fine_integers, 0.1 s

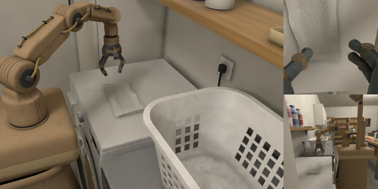R 401 240 151, 0 0 -100, -100 6 0, 47, tips 0 -31 122, 10 30 124, -10 30 123. Camera 101 -717 679, 35 77 -54, 92 -40 3
40117,23969,15147,-21571,22823,18,4662,0,-3117,12248,967,2982,12353,-967,2989,12326

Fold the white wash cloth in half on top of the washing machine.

done
